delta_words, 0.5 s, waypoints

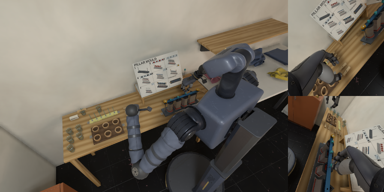R 269 909 895, -1 100 0, -100 -1 -4, 0, tips 15 42 124, 22 53 124, 4 52 124, -10 40 66, -21 40 59. L -117 880 650, 0 100 0, 7 0 -100, 31, tips 16 -24 124, 24 -70 125, 7 -70 125, -10 -40 66, -22 -39 59. Base. Camera 1097, -6 72 69, 100 8 0

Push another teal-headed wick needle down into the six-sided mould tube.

R right 3 down 26 tipright 1t500499500i499498500m501500500r500500500l500500500 L away 2 tipaway 0 close 1t500500500i500500500r500500499l500500500 B500500500
